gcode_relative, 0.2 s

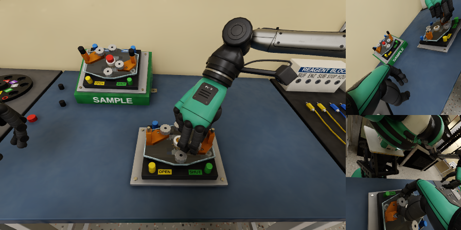R 380 -151 81, -2 3 -100, -59 81 3, 21, tips 15 29 124, 24 65 125, 6 65 125, -10 43 56, -22 41 51. L 428 205 109, 0 0 -100, -77 64 0, 21, tips 15 -28 125, 24 -65 126, 6 -64 126, -10 -40 66, -22 -39 60. Base. Head -16 32. Camera 175 -24 380, 69 -23 -68, -26 -96 6

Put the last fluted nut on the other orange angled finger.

T1 G91 G1 X0.0 Y0.0 Z0.4 A0.0 B0.0 C16.0 S22.8
T1 M100 (thumb) 0.3 -2.2 0.2
T1 M100 (index) 0.0 1.3 0.2
T1 M100 (middle) 0.0 1.9 0.3
T2 G91 G1 X0.0 Y0.0 Z0.0 A0.0 B0.0 C0.0 S21.4
